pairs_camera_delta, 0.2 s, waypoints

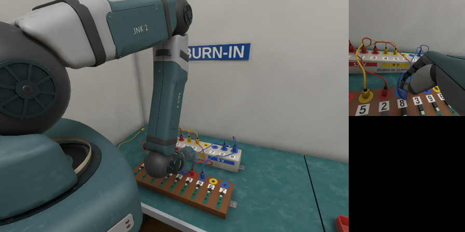R 30 180 666, -7 56 83, 83 -42 36, 0, tips 15 37 124, 16 59 125, 6 45 63. Base. Camera 508, -6 -92 -39

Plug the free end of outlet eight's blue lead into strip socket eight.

position x=+0 y=+10 z=+4 rotation rx=+0.1 ry=+0.6 rz=+3.7 grip=-1 thumb thumb_x=+1 thumb_y=+9 thumb_z=-3 index index_x=+1 index_y=-7 index_z=-2 middle middle_x=+0 middle_y=+0 middle_z=+0 | base forward=+0 left=+0 turn_left=+0.0
